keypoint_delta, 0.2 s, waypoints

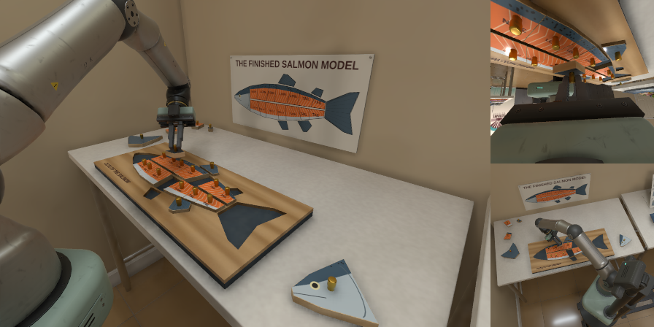R -217 250 692, 3 70 -71, 100 0 4, 12. Base. Camera 1172, -1 42 91, 100 2 0

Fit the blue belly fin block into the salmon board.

R542501353387500567351500535 B500500499
